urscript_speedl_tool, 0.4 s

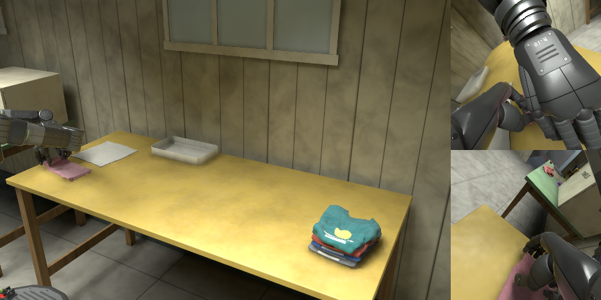R -901 869 1908, 11 99 4, -83 7 55, 48, tips 15 16 124, 21 78 125, 4 79 125, -13 79 122, -27 81 109. L -833 862 1970, 6 99 -13, -88 11 47, 2, tips 17 -35 125, 22 -52 126, 9 -52 125, -12 -47 122, -28 -49 109. Base. Camera 905, -1 39 92, 100 2 0

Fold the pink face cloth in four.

speedl(in_tool([-0.017, -0.009, 0.013, 0.01, -0.11, 0.10]), a=5) # right
rq_move(128) # right
set_thumb([0.000, 0.000, 0.000]) # right
set_index([0.000, 0.000, 0.000]) # right
set_middle([0.000, 0.000, 0.000]) # right
set_ring([0.000, 0.000, 0.000]) # right
set_little([0.000, 0.000, 0.000]) # right
speedl(in_tool([-0.001, 0.001, 0.003, 0.00, 0.12, 0.06]), a=5) # left
rq_move(255) # left
set_thumb([0.000, 0.000, 0.000]) # left
set_index([0.000, 0.000, 0.000]) # left
set_middle([0.000, 0.000, 0.000]) # left
set_ring([0.000, 0.000, 0.000]) # left
set_little([0.000, 0.000, 0.000]) # left
set_base([0.000, 0.000, 0.000])
